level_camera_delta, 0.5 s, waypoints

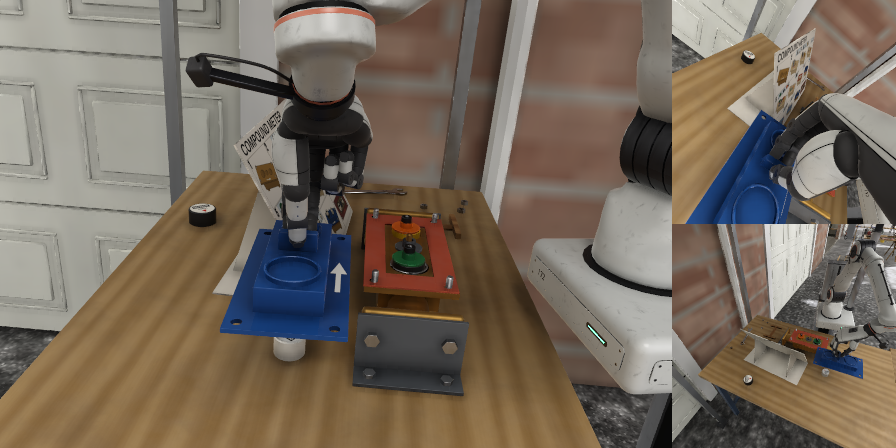R -29 297 665, -1 100 0, 3 0 100, 6, tips 22 53 176, 34 80 178, 9 80 177, -14 60 80, -31 59 72. Base. Camera 516, 2 40 92, 100 -6 0

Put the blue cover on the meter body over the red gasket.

R612466589500500498494t504537483i496482493m498483492r500500500l501500501 B500500500
